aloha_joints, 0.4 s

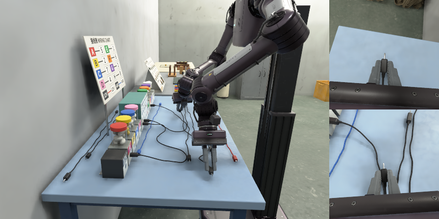R joints 17 17 -59 84 -16 -100 -37, 399 -117 51, 16 -52 -84, -96 -29 0, 13. L joints 20 68 -63 92 -62 -54 23, 297 500 48, -5 54 -84, 100 9 0, 13. Torso joints 914. Base. Camera 407 1150 462, 6 -95 -31, -100 -6 0
[0.344, 1.178, -1.098, 1.598, -1.077, -0.937, 0.397, 0.12, 0.301, 0.292, -1.038, 1.465, -0.275, -1.743, -0.644, 0.12, 0.914, 0.000, 0.000, 0.000]

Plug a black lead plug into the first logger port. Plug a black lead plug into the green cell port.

[0.406, 1.105, -1.129, 1.717, -1.115, -1.079, 0.269, 0.00, 0.342, 0.367, -1.062, 1.546, -0.373, -1.680, -0.739, 0.00, 0.914, 0.000, 0.000, 0.000]
